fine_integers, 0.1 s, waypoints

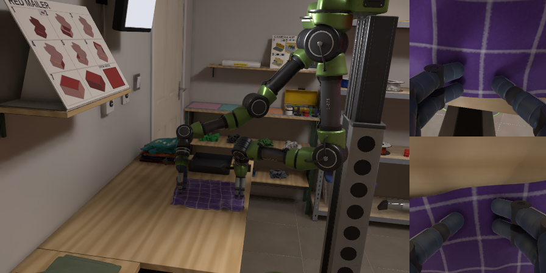R 597 55 17, 0 0 -100, 11 -99 0, 28, tips 0 -23 145, 12 22 147, -12 22 147. L 343 40 17, 0 0 -100, 10 -99 0, 27, tips 0 23 145, 12 -22 146, -12 -22 146. Base. Camera 248 1551 678, 16 -95 -27, -98 -18 4
59665,5542,1719,-31357,-1790,-42,2771,0,-2303,14539,1151,2197,14669,-1152,2159,14663,34303,4035,1680,-31347,-1621,21,2733,0,2267,14535,1151,-2189,14631,-1152,-2163,14625,0,0,0

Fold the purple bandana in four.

59567,5520,1356,-31330,-1816,17,1740,0,-1798,14540,1151,1697,14669,-1152,1659,14663,34276,4046,1301,-31366,-1619,41,1826,0,1766,14536,1152,-1790,14631,-1151,-1763,14625,-5,27,0
